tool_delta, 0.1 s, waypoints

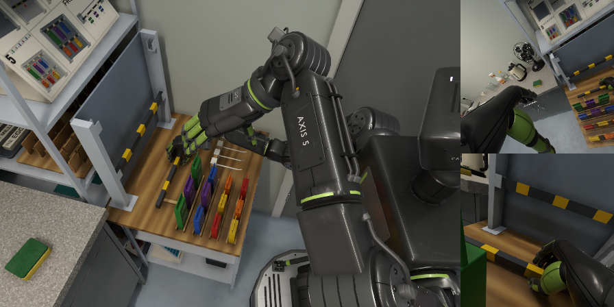R -171 1012 705, -32 90 -30, -94 -26 24, 27, tips 15 26 125, 21 68 125, 4 68 125, -12 68 121, -27 71 109. L 1 462 371, 0 100 0, 100 0 -2, 96, tips 15 12 123, 21 -106 124, 4 -106 125, -13 -107 122, -28 -104 102. Base. Camera 1044, 3 80 59, 100 -4 0

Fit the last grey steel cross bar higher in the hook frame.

R499499502500500499488t500507500i500495500m500495500r500496500l500495500 L500500500500500500500 B500500499
